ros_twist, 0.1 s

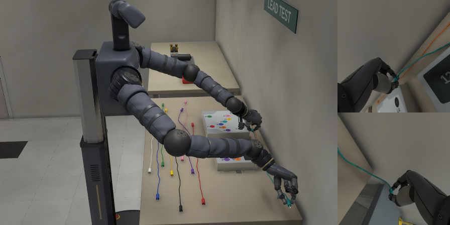R 654 -517 103, 2 -66 -75, 100 -4 6, 2, tips 14 35 124, 16 59 126, 6 44 67, -10 42 60, -22 41 54. L 668 90 72, 6 45 -89, -100 1 -6, 1, tips 14 -35 124, 16 -59 125, 7 -44 65, -10 -41 58, -21 -40 53. Base. Camera 197 -1634 1008, 3 90 -43, 100 -4 -2

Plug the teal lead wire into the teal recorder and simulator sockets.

right_twist: {linear: {x: -0.042, y: 0.274, z: 0.076}, angular: {x: 1.06, y: -0.11, z: -0.07}}
right_gripper: {position: 0.000}
right_thumb: {thumb_x: -0.005, thumb_y: 0.022, thumb_z: -0.009}
right_index: {index_x: 0.000, index_y: -0.011, index_z: -0.006}
right_middle: {middle_x: 0.000, middle_y: 0.000, middle_z: -0.016}
right_ring: {ring_x: 0.001, ring_y: 0.005, ring_z: -0.016}
right_little: {little_x: 0.000, little_y: 0.000, little_z: 0.000}
left_twist: {linear: {x: -0.048, y: 0.078, z: 0.124}, angular: {x: -1.07, y: -0.04, z: 0.11}}
left_gripper: {position: 0.000}
left_thumb: {thumb_x: 0.005, thumb_y: -0.013, thumb_z: -0.004}
left_index: {index_x: 0.004, index_y: 0.017, index_z: -0.005}
left_middle: {middle_x: 0.000, middle_y: 0.000, middle_z: 0.000}
left_ring: {ring_x: 0.000, ring_y: 0.000, ring_z: 0.000}
left_little: {little_x: 0.000, little_y: 0.000, little_z: 0.000}
cmd_vel: {linear: {x: 0.000, y: 0.000}, angular: {z: 0.00}}
